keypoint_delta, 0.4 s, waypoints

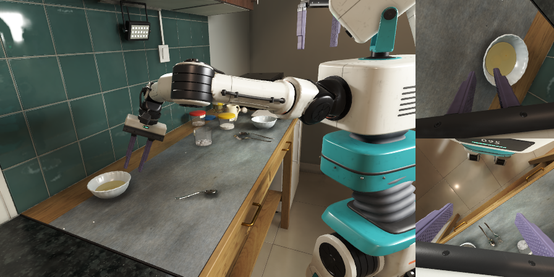R 385 19 956, 0 100 0, -95 0 -32, 128. L -274 364 784, -40 91 -5, -89 -41 -19, 36. Camera 456, -2 34 94, 100 6 0

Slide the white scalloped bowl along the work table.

L483541496500501500500501500
